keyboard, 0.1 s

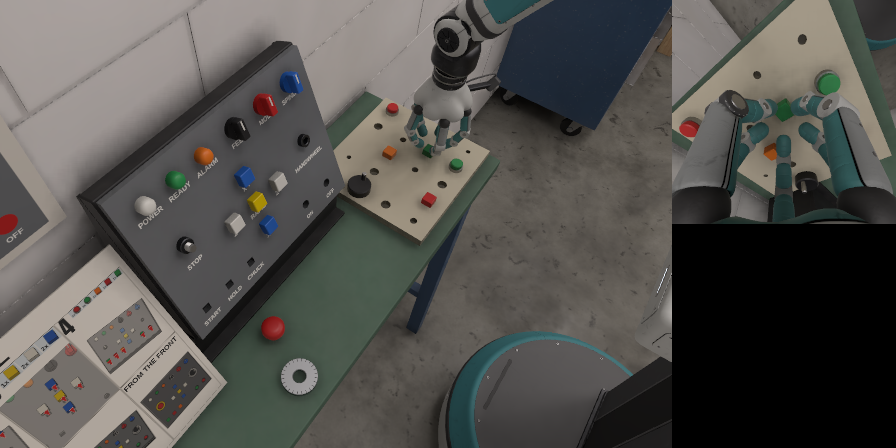R 219 787 740, 0 100 0, -59 0 -81, 35, tips 0 -25 146, 24 -8 147, 15 20 146, -15 20 147, -25 -8 147. Base. Camera 831, 3 83 56, 100 -4 0

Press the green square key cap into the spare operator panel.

> f8 s1 x1
